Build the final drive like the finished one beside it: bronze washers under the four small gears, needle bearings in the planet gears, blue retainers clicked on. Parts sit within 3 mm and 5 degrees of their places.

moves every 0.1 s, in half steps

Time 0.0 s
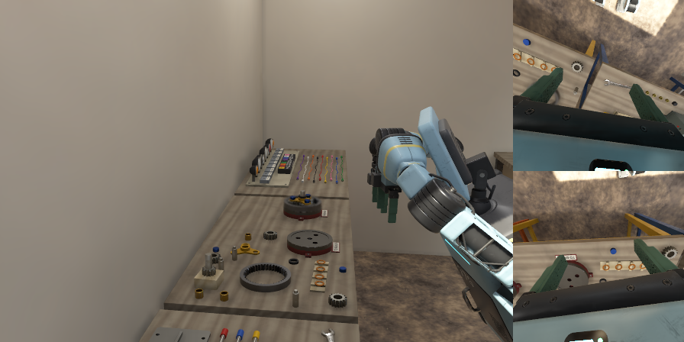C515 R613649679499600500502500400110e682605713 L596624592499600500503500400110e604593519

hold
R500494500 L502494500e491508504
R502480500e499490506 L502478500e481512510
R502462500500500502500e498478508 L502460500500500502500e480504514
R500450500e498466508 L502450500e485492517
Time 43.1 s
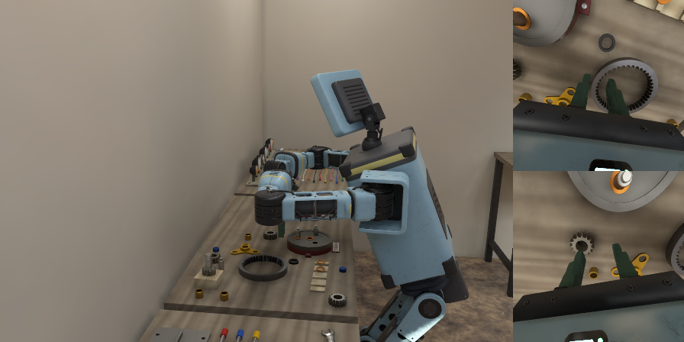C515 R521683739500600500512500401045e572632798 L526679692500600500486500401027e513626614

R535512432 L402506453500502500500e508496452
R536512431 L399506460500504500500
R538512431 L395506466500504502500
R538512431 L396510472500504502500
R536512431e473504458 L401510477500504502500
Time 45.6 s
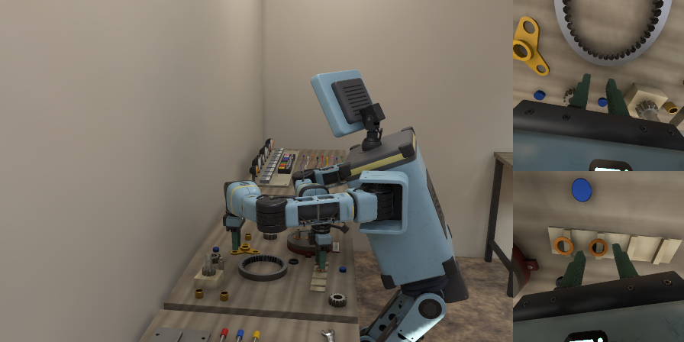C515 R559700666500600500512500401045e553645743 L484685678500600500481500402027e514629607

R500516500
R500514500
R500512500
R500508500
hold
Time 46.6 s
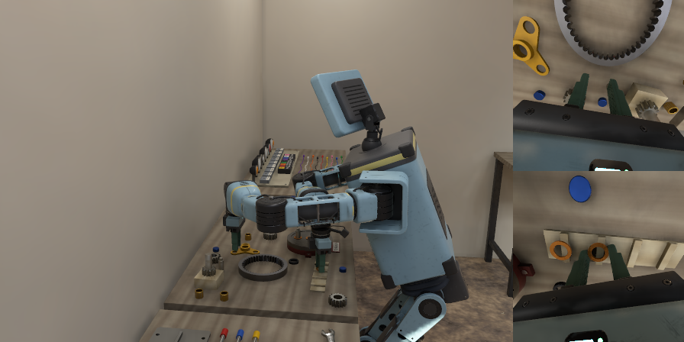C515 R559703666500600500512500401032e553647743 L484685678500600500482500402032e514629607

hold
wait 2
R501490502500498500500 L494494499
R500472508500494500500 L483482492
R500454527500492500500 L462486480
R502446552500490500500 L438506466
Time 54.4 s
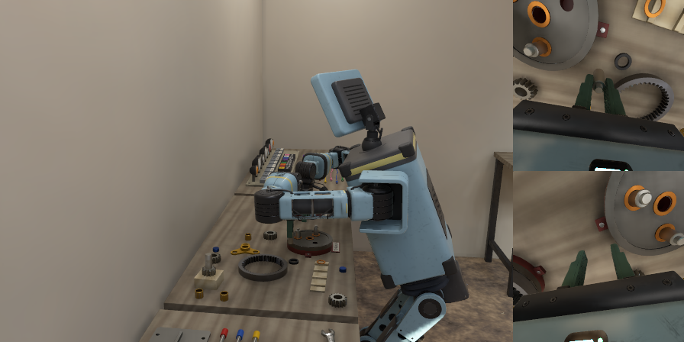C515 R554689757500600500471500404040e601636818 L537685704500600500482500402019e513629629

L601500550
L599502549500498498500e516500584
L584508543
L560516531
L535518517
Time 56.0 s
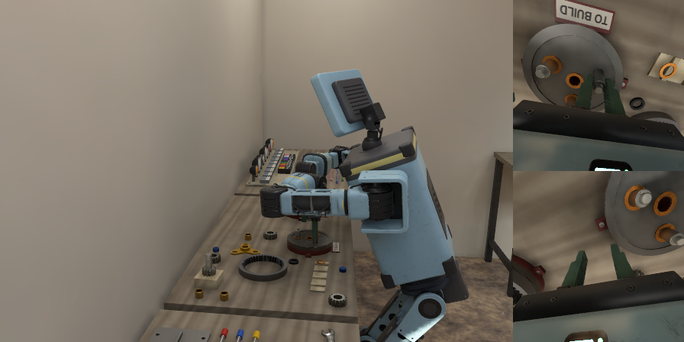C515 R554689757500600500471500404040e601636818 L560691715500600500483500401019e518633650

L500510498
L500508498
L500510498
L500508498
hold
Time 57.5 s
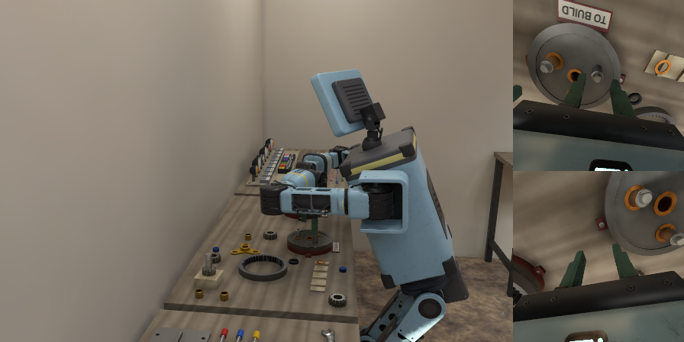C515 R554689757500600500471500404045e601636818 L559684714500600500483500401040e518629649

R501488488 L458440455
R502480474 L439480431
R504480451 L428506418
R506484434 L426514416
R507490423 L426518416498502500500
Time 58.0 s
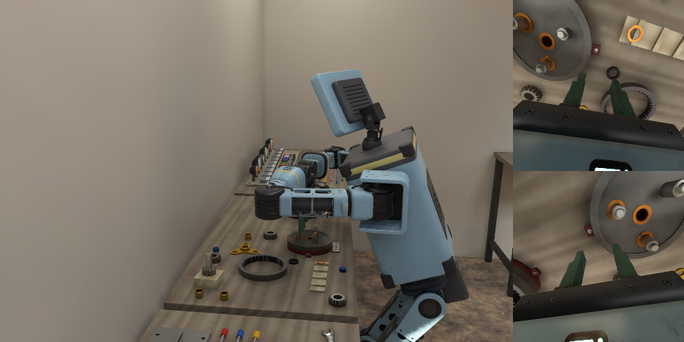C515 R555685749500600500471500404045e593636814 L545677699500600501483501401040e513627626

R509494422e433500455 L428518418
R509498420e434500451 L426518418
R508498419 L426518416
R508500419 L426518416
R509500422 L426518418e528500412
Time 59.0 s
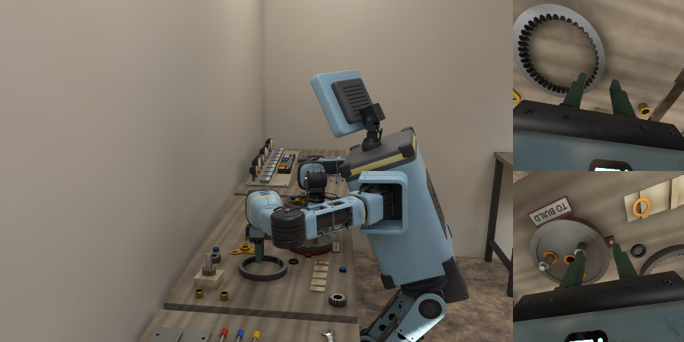C515 R559684703500600500471500404045e561639780 L503687652500600500482500402040e526630578

R509506422e470500422 L426518416
R509516424e476504424 L426518418
R508528428 L428518418
R506546442 L430520417
R502556457 L430518423
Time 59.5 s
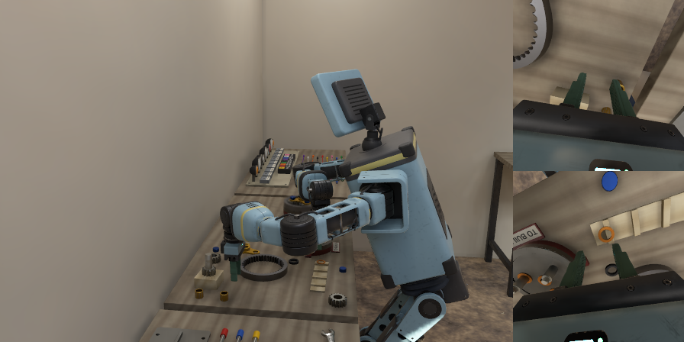C515 R562690684500600501471501404045e554642760 L483692629501600500482500402040e532631570

R502554476 L448526444
R500540490 L469530466
R500522498 L487520485
hold
L500500500
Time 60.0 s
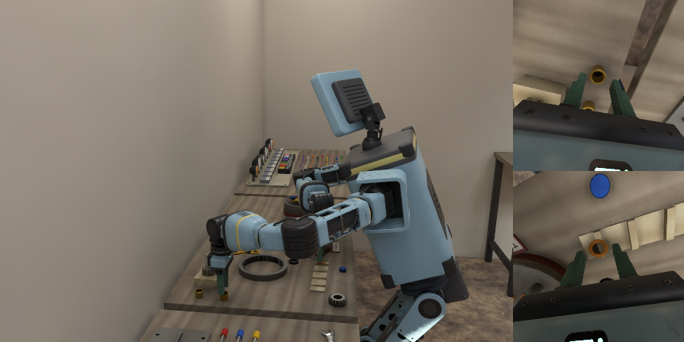C515 R562699680500600500471500404045e555647757 L475697620500600500482500402040e532632570

hold
hold
R500506500
R500512500 L500500502500502500500
R500514500
R500514500
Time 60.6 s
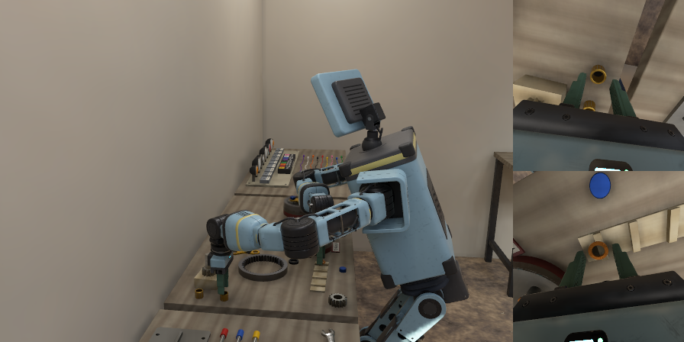C515 R562702680500600500471500404045e555649757 L475697620500600500481500402040e532632570

R500512500
R500508500
hold
hold
hold
R500500500500500500460
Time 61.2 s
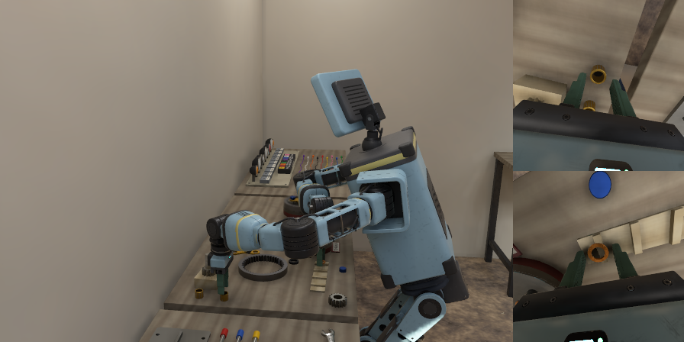C515 R562703680500600500471500404045e556650757 L475697620500600500481500402040e532632570

R500500500500500500460
R500500500500500500460
hold
hold
hold
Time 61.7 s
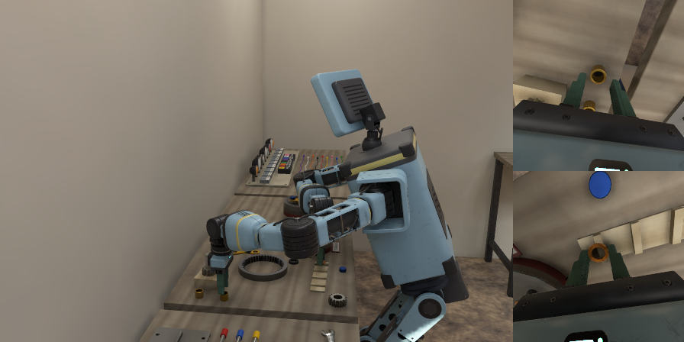C515 R562703680500600500471500404032e556650757 L475697620500600500481500402040e532632570

R500490502500504500500
R501474506500512500500
R499456520500522500500
R496442540500528500500e499470537
R496438557500528500500e505466555
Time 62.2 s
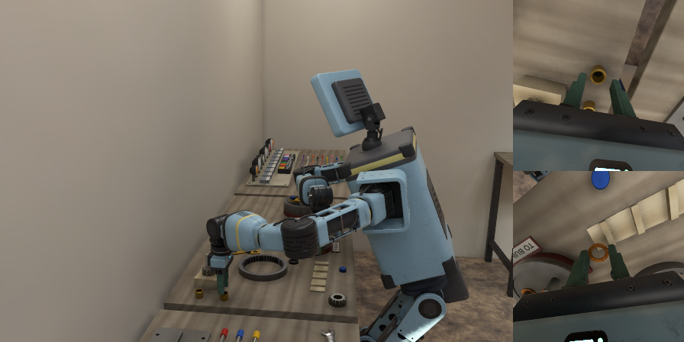C515 R561693686500600500455500411032e556646762 L475697620500600500481500402040e532633570

R497444569500528500500e512470567
R495452577500530500500
R495458579502530500500
R496468582502530499500e530454579 L500498500
R496486582500530498500e539458584
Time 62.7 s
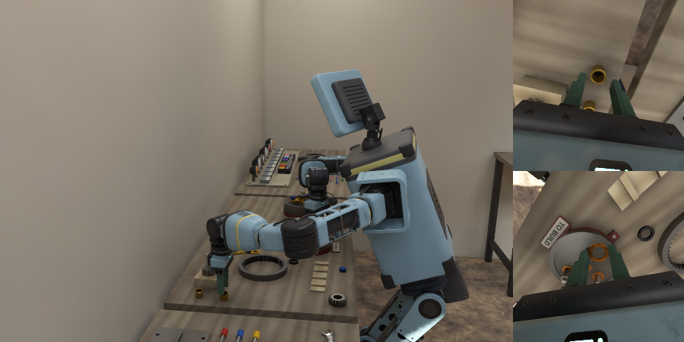C515 R560681708500600500432500427032e561637782 L475697620500600500481500402040e532633570

R498508567500526500500e541488568
R499528539500522500500e528514538
R499528514500516500500
R499516504
R500504500502502500500
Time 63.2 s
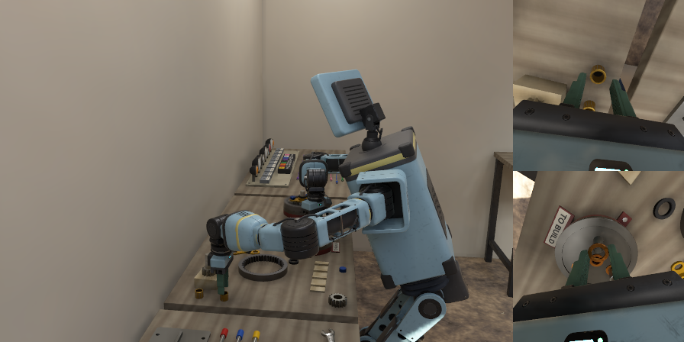C515 R560686715500600500422500437032e568637792 L475697620500600500481500402040e532633570

R500500500
hold
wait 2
R500504500 L500502500
R500508500 L500506500
R500510500 L500508500
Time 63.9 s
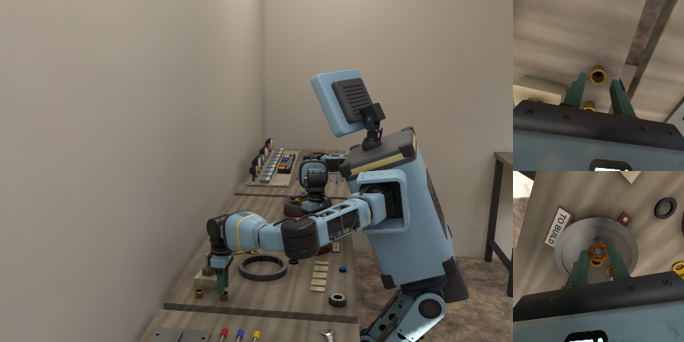C515 R560687715500600500422500437032e568638792 L475697620500600500481500402040e532633570

R502510500 L502506500
R502512500 L502506500
R500512500 L500506500
R500512500 L500506500
R500512500 L500506500
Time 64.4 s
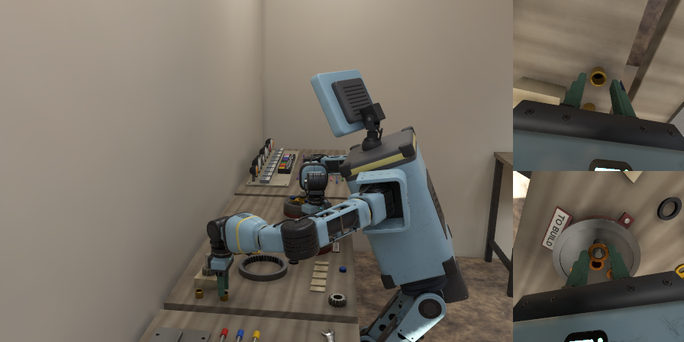C515 R560690715500600500422500437032e568640792 L475699620500600500481500402040e532633570

R500510500 L500506500
R500510500 L500506500
R500512500 L500506500
R500512500 L500506500
R500510500 L500506500
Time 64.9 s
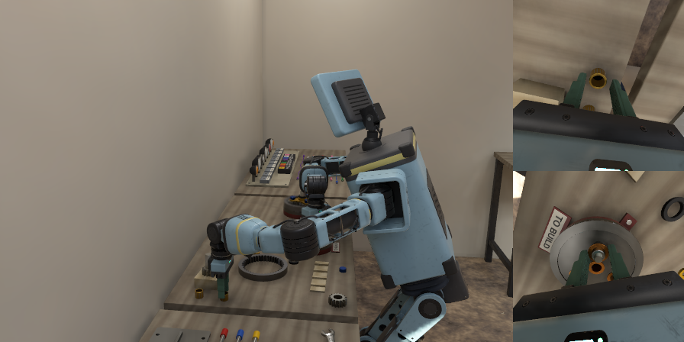C515 R560693715500600500422500437032e569642792 L475701620500600500481500402040e532634570

R500510500 L500506500
R500512500 L500506500
R500512500 L500506500
R500512500 L500506500
R500510500 L500506500
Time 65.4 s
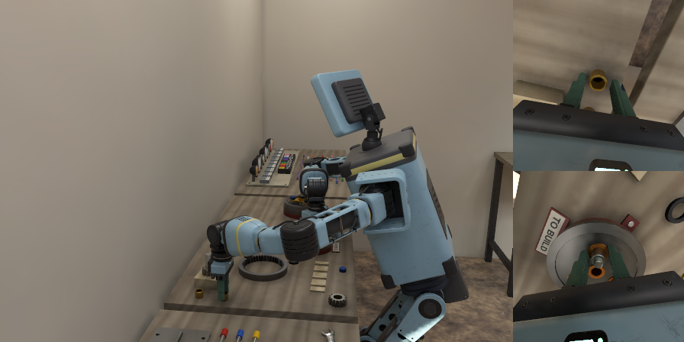C515 R560696715500600500422500437032e569643792 L475702620500600500481500402040e532634570

R500510500 L500506500
R500510500 L500506500
R500508500
hold
hold
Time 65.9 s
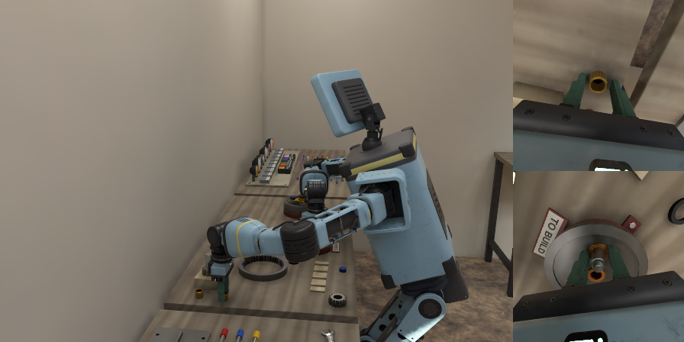C515 R560698715500600500422500437032e570645792 L475703620500600500481500402040e532635570

R500502500500500500510 L500500500500500500460
R500502500500500500508
hold
hold
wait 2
R500490500 L501488504e500488498
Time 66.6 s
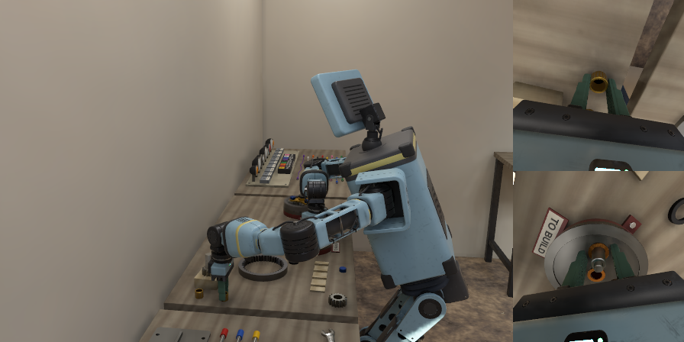C515 R560698715499600500422500437039e570645792 L475703620500600500481500402027e532635570

R498470501500496500500 L506470510
R490444508500492500500 L520456528
R479422518500492500500 L540454553
R463426534500492500500e510446525 L554462573500498500500
R441452554500492498500e522458534 L560474581
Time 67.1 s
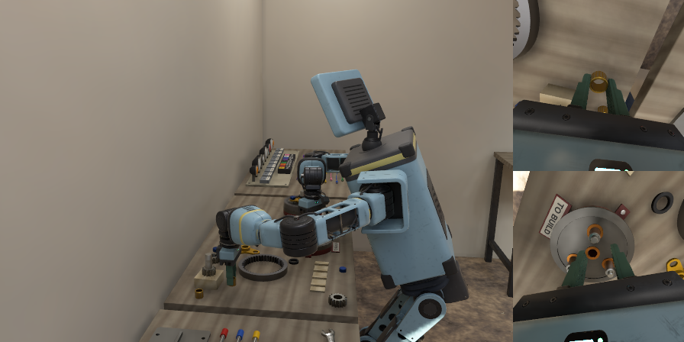C515 R556683719499600500426499433040e570635795 L483694630500600500481500402027e531631571

R428482565500490498500 L563484586
R422506567500490500500 L565488586
R416520564500492502500 L565490586500500498500
R414524557500492500500 L563488586e470498546
R410526548500490500500 L564488584e468496554
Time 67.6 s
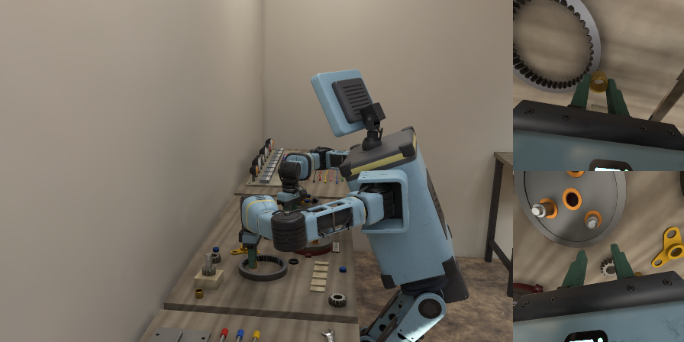C515 R537683735500600500431500428040e576634802 L499690651500600500482500402027e524631581

R404526538501490502500 L566488584e469498560
R401526527501490502500 L565490586e469500567
R399526518500492502500 L563488586
R398528514500492502500 L564490584500498498500
R399530510502490500500e456506438 L566488584
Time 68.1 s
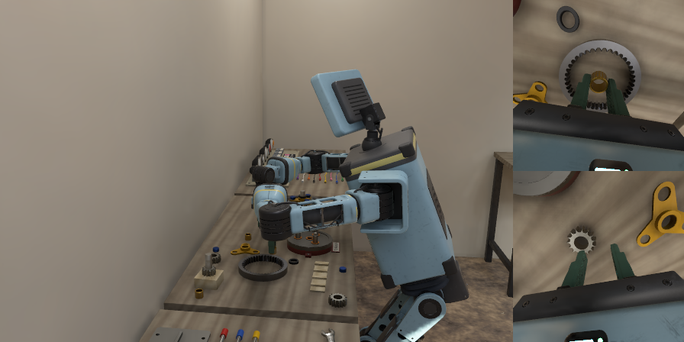C515 R508691745500600499438500421040e568636793 L518687677500600500482500402027e516631600

R414532507502490500500e460506438 L565488586
R439532504501492502500e472508454 L563488586
R465526502e486508472 L565488586
R486512499500498502500 L565488586
L564488584
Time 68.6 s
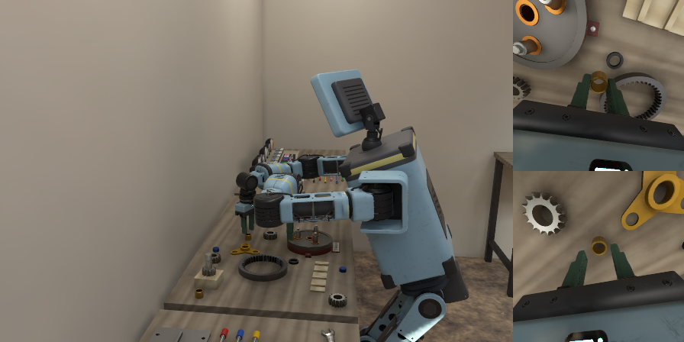C515 R494698746501600500443500418040e562638782 L536684700500600500483500402027e513631627

L566490584
L565490586
L563488586
L564490584
L564494584502498500500
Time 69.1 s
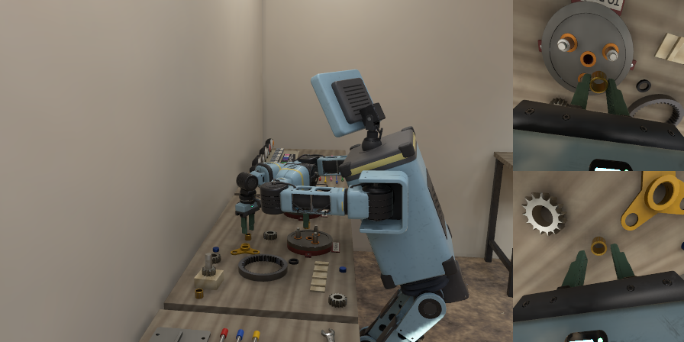C515 R494698746500600500443500418040e562638782 L553681723500600499483500402027e519630654

L555502571
L538510553
L521514530
L509508513500500500500
hold
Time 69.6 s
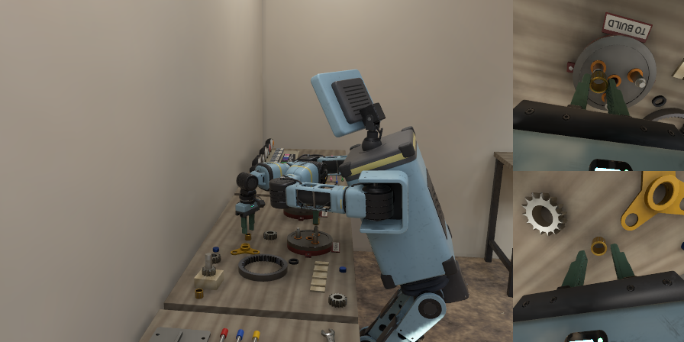C515 R494698746500600500443500418040e562638782 L563683736500600500484500401027e526631668

hold
hold
R498502500 L500502498
R498504500 L500506498
R499506498 L500508500
R500508498 L500510500
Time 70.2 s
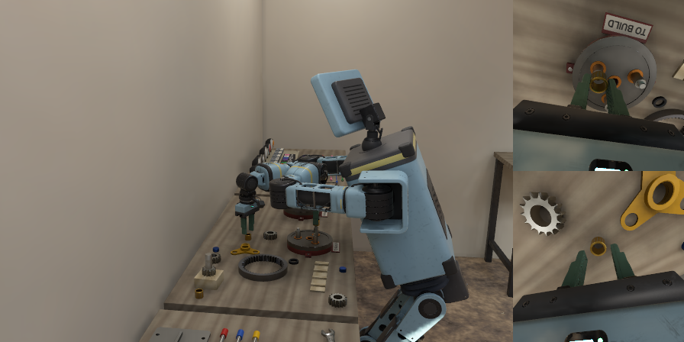C515 R493698746500600500443500418040e562638782 L563684735500600500484500401027e526632668

R500508500 L500510500
R500506500 L500510500
R500506500 L500510502
R500506500 L500510500
R500506500 L500510500
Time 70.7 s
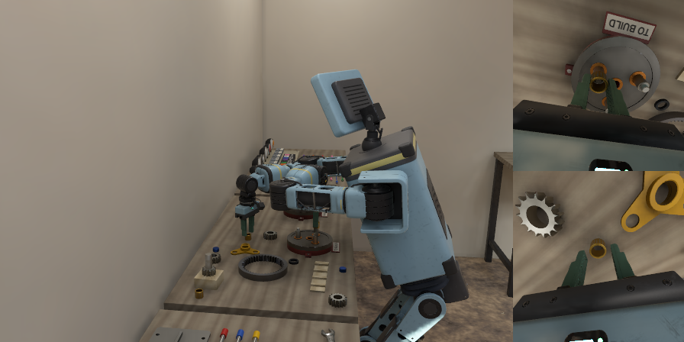C515 R493700746500600500443500418040e562639782 L563687735500600500484500401027e527633668

R500506500 L500510500
R500506500 L500512500
R500506500 L500512500
R500506500 L500510500
R500506500 L500510500
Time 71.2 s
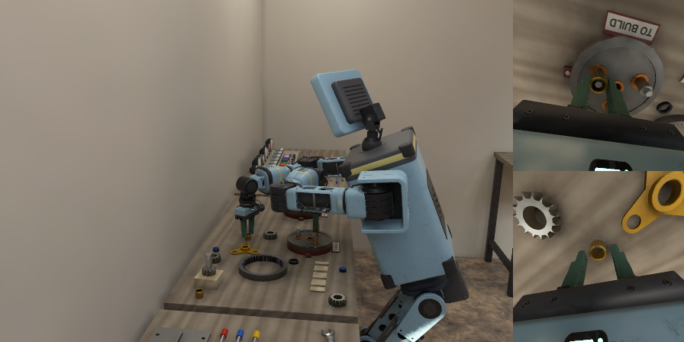C515 R493702746500600500443500418040e562640781 L563690736500600500484500401027e527635668

R500506500 L500510500
R500506500 L500510500
R500506500 L500510500
R500506500 L500510500
R500506500 L500510500
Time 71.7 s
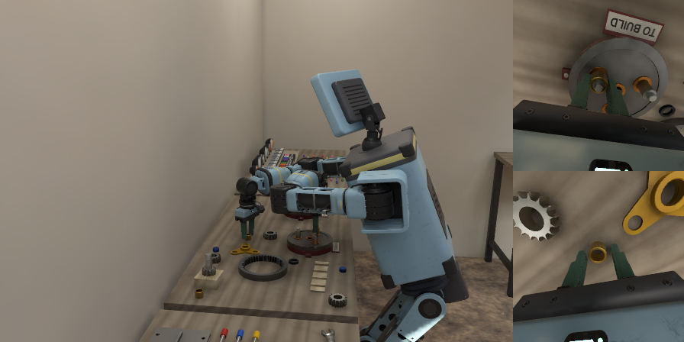C515 R493703746500600500443500418040e562641781 L563693736500600500484500401027e527636668

R500506500 L500510500
L500508498
R500502500
hold
L498500500
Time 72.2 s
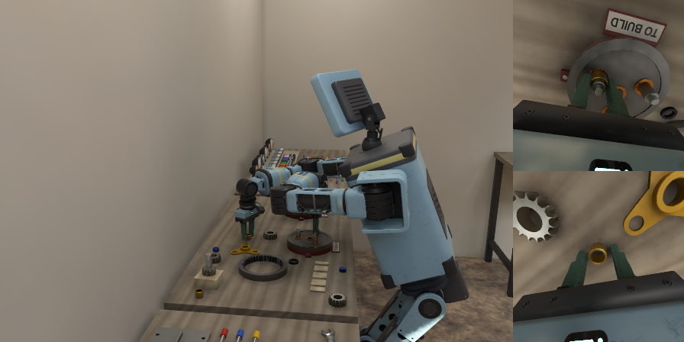C515 R493704746500600500443500418040e562641781 L563695735500600500484500401027e527637668

hold
R500500500500500500460 L500500500500500500513
hold
hold
hold
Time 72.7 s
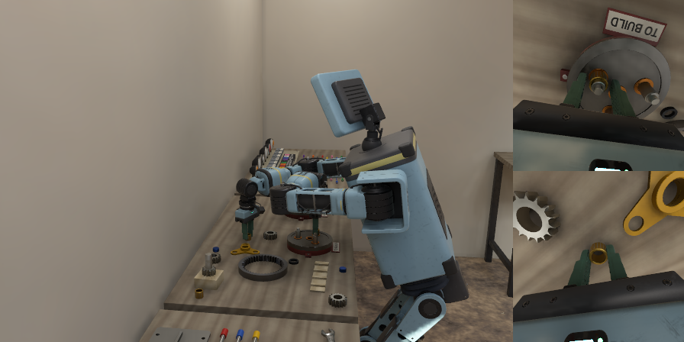C515 R493704746500600500443500418027e562641781 L563695735500600500484500401040e527637667

L500500500
hold
L500488500500498500500
L498468500500496500500
L495442495500492500500
L492416490500490500500
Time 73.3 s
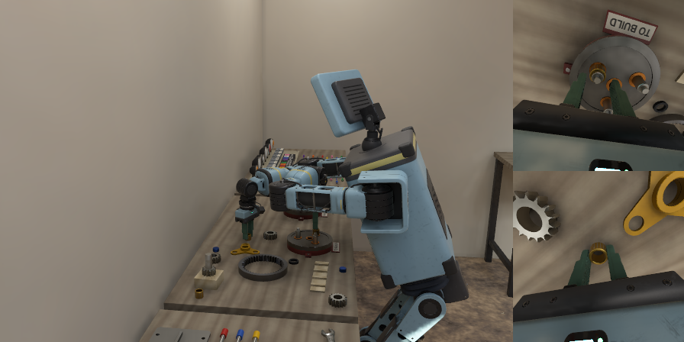C515 R493704746500600500443500418027e562641781 L562685735500600500488500401040e526633667

L483406477500488500500
L470412462498488500500
R500492498 L459434442498488500500
R502476499 L448462427500488500500
R510458494 L440486417500488500500
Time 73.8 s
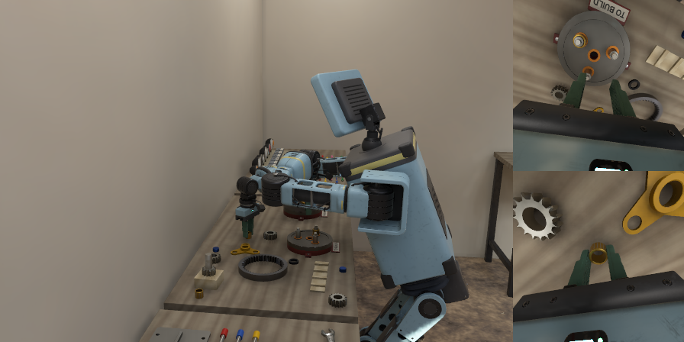C515 R494702746500600500443500418027e562640782 L554668723500600500498500400040e519624654

R524444487 L437502414500490500500
R542444481500498500500e511470530 L437510414498490500500
R555454477 L434512416498488500500
R564464473 L434512418498488500500e490504399
R569474470 L432512417500490500500
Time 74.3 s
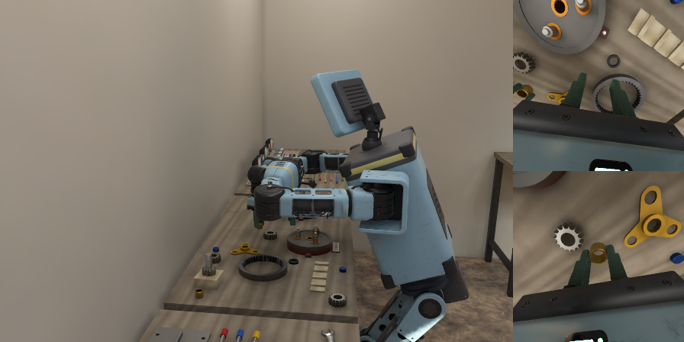C515 R505689740499600500444500417027e566635789 L536670700500600500509500400040e513626627

R569480470 L431510419500490500500
R570484468 L431512419498488500500
R570484468 L428510423498488501500
R571486470500498498500 L427512422500488502500
R571486470e507492512 L426512424500488500500
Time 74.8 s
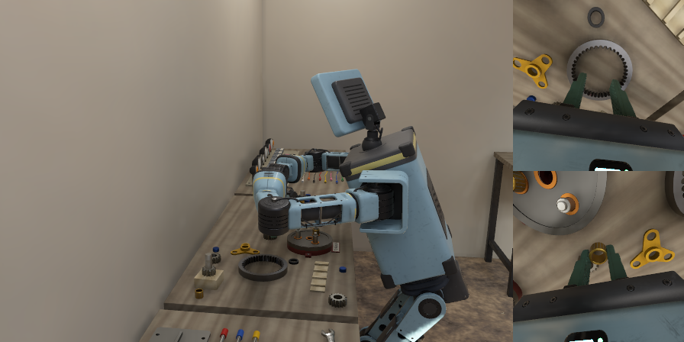C515 R526684731500600500444500417027e569634795 L514673676500600500520500402040e516628601

R570484468e504490507 L426510424500488500500
R570484468e503494505 L424510425500490500500
R572484468e500496502 L423512427500490502500
R572486468e497496497 L423514427498488501500
R570488468e495496495 L421510429498488500500
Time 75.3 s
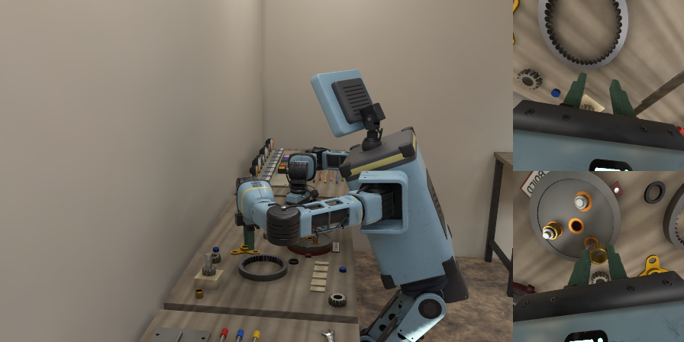C515 R546680722500600500444500417027e570632795 L493676656500600500531500405040e522629586

R570492468500498500500 L418510430500488500500
R569504470 L418514430500488502500
R556514475 L417512434500488502500
R537522484 L415510434500488502500
R518522492 L417516436498490501500
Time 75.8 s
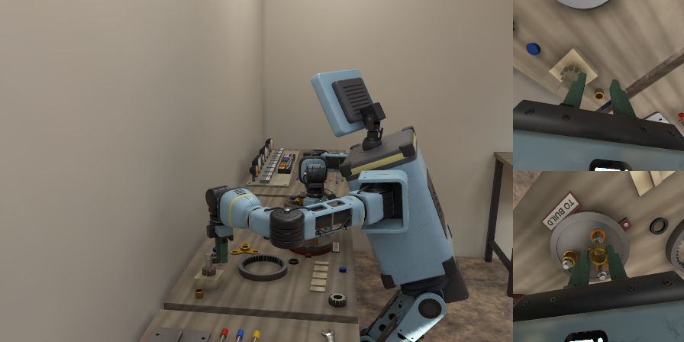C515 R559682716499600501445500417027e568634792 L473679639500600500540500408040e524630581

L418524439498490501500
L425540444500488500500
L437560454500488500500
L456568469500490502500
L479564485500492502500
